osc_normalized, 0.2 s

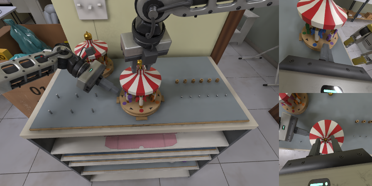R 457 -15 173, 33 9 -94, 28 -96 0, 35. L 464 77 65, -28 -82 -50, -95 32 0, 0. Base. Head -2 48. Camera 119 -2 431, 67 -2 -74, -3 -100 0

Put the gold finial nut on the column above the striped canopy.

[0.119, 0.027, 0.049, 0.013, -0.026, 0.002, 0.36, 0.000, 0.000, 0.000, 0.000, 0.000, 0.000, 1.00, 0.000, 0.000, 0.000, 0.000, 0.000]
